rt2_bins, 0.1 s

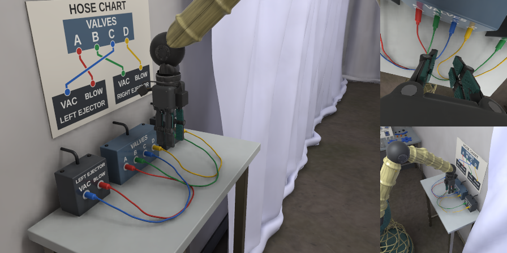R 709 -179 1018, 1 1 -100, -5 -100 -1, 38. Camera 305 540 1384, 40 -83 -38, -91 -42 -2

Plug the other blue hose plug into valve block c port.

0 118 129 138 128 128 128 122
